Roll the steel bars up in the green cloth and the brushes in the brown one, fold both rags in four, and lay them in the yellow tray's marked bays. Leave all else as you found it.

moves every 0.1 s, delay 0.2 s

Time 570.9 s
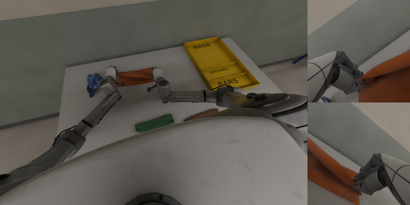C564 R500657381488585551485448584000t517542635i526553635m506551635r489547560e595617311 L428657386494585552515552416000t517460635i527448635m507448635r489453560e403629256

R501504496t502521492 L500501498t502479493
R500502498501500500500t502521492 L500500498501500500500t502479493
Rt502521492 Lt502480493
Rt502521492 Lt502480492
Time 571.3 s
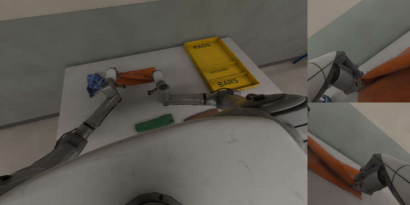C564 R500660379487584553485446583000t517542635i526553635m506551635r489547560e595618310 L428658385494584554515554417000t517460635i527448635m507448635r489453560e404630255

Rt502521492 Lt502480492
Rt502521492 Lt502480492
Rt502521492 Lt502480493
R501498500t502521492 Lt502480493
Rt502521492 Lt502480493
Rt502521492 Lt502480493
